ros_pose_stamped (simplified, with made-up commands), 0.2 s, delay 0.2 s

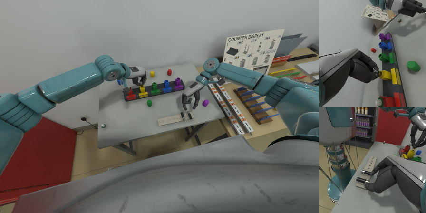R 362 -243 50, -55 6 -83, 11 99 0, 17, tips 15 25 124, 15 69 126, 7 43 74. L 548 -14 108, 21 0 -98, -48 87 -11, 3, tips 15 -37 124, 24 -54 125, 6 -56 125. Base. Camera 130 -16 551, 48 -12 -87, -25 -97 0
right_pose: {position: {x: 0.3620, y: -0.2432, z: 0.0498}, orientation: {x: -0.055, y: -0.955, z: -0.015, w: 0.291}}
right_gripper: {position: 0.0166}
right_thumb: {thumb_x: 0.0146, thumb_y: 0.0247, thumb_z: 0.1242}
right_index: {index_x: 0.0149, index_y: 0.0693, index_z: 0.1256}
right_middle: {middle_x: 0.0066, middle_y: 0.0433, middle_z: 0.0739}
left_pose: {position: {x: 0.5481, y: -0.0137, z: 0.1084}, orientation: {x: -0.254, y: 0.962, z: -0.028, w: 0.099}}
left_gripper: {position: 0.0031}
left_thumb: {thumb_x: 0.0153, thumb_y: -0.0373, thumb_z: 0.1236}
left_index: {index_x: 0.0242, index_y: -0.0544, index_z: 0.1253}
left_middle: {middle_x: 0.0056, middle_y: -0.0564, middle_z: 0.1246}
base: {forward: 0.0000, left: 0.0000, turn_left: 0.000}

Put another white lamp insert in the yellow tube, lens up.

right_pose: {position: {x: 0.3527, y: -0.2416, z: 0.0419}, orientation: {x: -0.009, y: -0.961, z: -0.003, w: 0.276}}
right_thumb: {thumb_x: 0.0148, thumb_y: 0.0246, thumb_z: 0.1243}
right_index: {index_x: 0.0147, index_y: 0.0688, index_z: 0.1255}
right_middle: {middle_x: 0.0065, middle_y: 0.0434, middle_z: 0.0741}
left_pose: {position: {x: 0.5482, y: -0.0139, z: 0.1086}, orientation: {x: -0.253, y: 0.962, z: -0.028, w: 0.099}}
left_gripper: {position: 0.0000}
left_thumb: {thumb_x: 0.0162, thumb_y: -0.0451, thumb_z: 0.1218}
left_index: {index_x: 0.0231, index_y: -0.0504, index_z: 0.1239}
left_middle: {middle_x: 0.0056, middle_y: -0.0525, middle_z: 0.1228}
